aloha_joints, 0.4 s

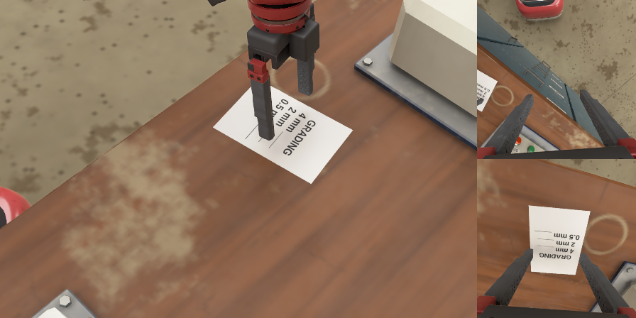R joints -30 29 19 -1 -3 -25 31, 733 -189 42, 14 -11 -98, 63 78 0, 80. L joints 23 33 -20 1 7 -34 17, 705 107 182, 0 0 -100, 0 100 0, 80. Torso joints 777. Camera 603 -756 708, 8 59 -80, 100 -7 5
[0.404, 0.585, -0.341, 0.020, 0.118, -0.597, 0.296, 1.00, -0.523, 0.502, 0.339, -0.019, -0.048, -0.430, 0.537, 1.00, 0.777]

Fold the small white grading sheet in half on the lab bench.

[0.406, 0.585, -0.342, 0.021, 0.118, -0.598, 0.296, 1.00, -0.461, 0.482, 0.294, -0.015, -0.022, -0.418, 0.562, 1.00, 0.777]
